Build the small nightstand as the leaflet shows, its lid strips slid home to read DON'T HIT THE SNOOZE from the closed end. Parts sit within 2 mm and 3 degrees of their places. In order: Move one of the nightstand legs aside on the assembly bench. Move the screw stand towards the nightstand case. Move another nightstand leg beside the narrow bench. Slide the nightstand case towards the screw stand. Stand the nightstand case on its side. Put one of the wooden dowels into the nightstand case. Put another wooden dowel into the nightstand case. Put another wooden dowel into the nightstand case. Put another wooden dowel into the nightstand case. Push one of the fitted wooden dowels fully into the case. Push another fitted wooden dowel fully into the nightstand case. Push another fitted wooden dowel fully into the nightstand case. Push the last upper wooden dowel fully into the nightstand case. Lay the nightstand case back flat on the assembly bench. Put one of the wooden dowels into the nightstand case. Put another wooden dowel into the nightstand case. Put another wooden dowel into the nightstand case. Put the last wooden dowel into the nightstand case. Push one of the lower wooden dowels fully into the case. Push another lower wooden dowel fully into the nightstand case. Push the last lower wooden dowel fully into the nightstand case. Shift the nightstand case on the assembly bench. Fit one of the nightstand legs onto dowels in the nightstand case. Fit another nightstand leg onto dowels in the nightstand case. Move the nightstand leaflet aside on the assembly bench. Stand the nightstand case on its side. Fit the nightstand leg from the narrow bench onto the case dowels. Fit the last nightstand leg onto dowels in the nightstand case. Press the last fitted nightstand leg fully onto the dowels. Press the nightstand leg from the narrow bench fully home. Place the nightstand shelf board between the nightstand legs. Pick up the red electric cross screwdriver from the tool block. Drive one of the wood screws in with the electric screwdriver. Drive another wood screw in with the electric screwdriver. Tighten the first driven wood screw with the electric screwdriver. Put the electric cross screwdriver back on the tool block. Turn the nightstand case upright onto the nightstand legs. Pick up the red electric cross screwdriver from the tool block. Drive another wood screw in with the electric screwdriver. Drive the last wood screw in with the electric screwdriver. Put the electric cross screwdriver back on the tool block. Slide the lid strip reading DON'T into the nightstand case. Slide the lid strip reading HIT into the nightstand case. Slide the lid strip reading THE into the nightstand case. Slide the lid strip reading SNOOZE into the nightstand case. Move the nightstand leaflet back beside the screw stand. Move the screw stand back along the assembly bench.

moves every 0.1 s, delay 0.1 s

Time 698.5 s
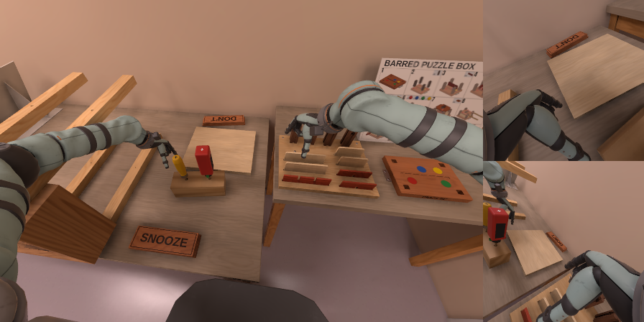C552 R532601344478597491476503597060t513490603i513588604m505537562e604563280 L428644367535587464496463407060t513510603i513413604m505464562e393565297 E508544

R475542513491515503500
R476542513491514504500
R476542513491514505500
R477542514491514504500
R477542514491514504500
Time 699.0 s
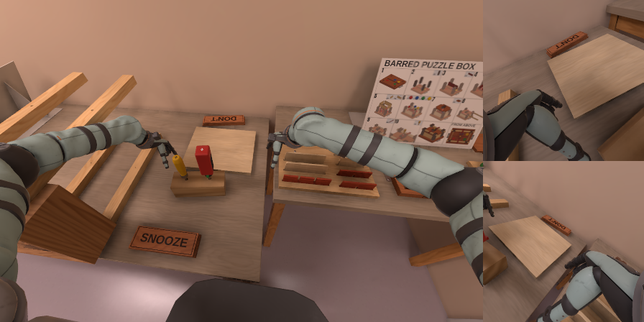C552 R519622351469593482499519598060t513490603i513588604m505537562e590573287 L428644367535587464496463407060t513510603i513413604m505464562e393565297 E508544

R478540513491514505500
R482534511492512504500
R487526508494509503500
R493514503
hold
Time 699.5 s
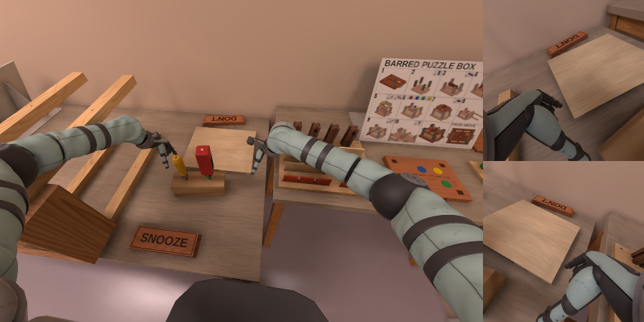C552 R508643358457587474518536591060t513490603i513588604m505537562e569582290 L428644367535587464496463407060t513510603i513413604m505464562e394565297 E508544

hold
hold
hold
hold
R501498499
R502497500
